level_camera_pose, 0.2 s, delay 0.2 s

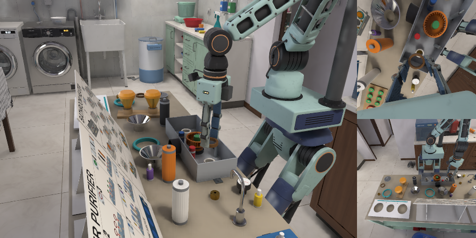R 102 418 805, -1 100 -1, 53 1 85, 51. Base. Camera 1361, 1 41 91, 100 -2 0
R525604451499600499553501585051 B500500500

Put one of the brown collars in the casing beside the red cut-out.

R527617454499600500553501585045
